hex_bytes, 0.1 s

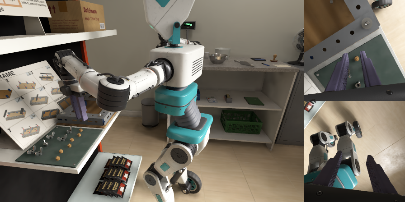R 124 328 1303, 15 96 -25, 86 0 50, 56. L -316 372 682, 4 100 6, 86 0 -52, 26. Base. Camera 435, -1 40 92, 100 1 0

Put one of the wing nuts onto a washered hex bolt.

8008008008008008008F879F7BB8218017E0720CB4800800800
